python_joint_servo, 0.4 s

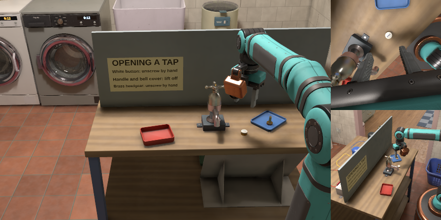R joints 18 -13 109 0 84 -134, 504 -144 991, 0 0 -100, -90 -44 0, 54. Camera -412 582 1646, 78 -35 -52, -42 -91 -2
arm.servo_j([0.315, -0.220, 1.899, 0.000, 1.459, -2.339])
arm.gripper.move(0.054)

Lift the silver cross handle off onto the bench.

arm.servo_j([0.211, -0.149, 1.689, -0.001, 1.597, -2.177])
